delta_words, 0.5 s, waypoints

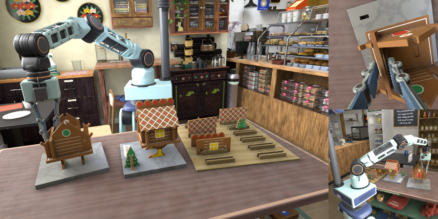R -380 284 643, 0 100 0, 92 0 39, 22. Base. Camera 427, -1 31 95, 100 4 0

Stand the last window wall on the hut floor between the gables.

R up 24 open 1 B500500500
